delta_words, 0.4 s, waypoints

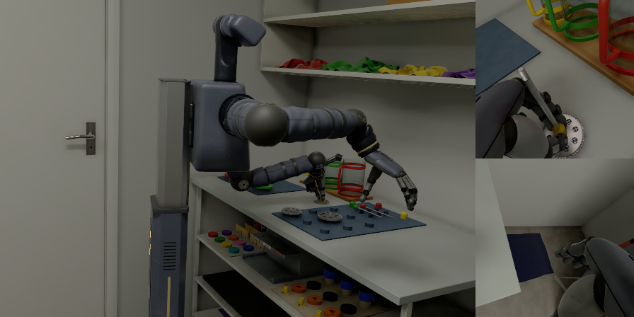R 400 324 1235, 0 100 0, 96 0 -29, 96, tips 15 -12 123, 21 106 124, 4 106 125, -13 107 122, -28 104 102. L 391 537 2070, 34 94 8, 22 0 -98, 9, tips 15 -36 124, 23 -59 125, 6 -59 125, -10 -40 64, -22 -39 58. Base. Camera 565, 1 19 98, 100 -5 0

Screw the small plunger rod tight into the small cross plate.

R right 0 L right 1 down 4 away 2 cw 9 close 9t503477490i498512495m499512494r500500496l501499497 B500500500
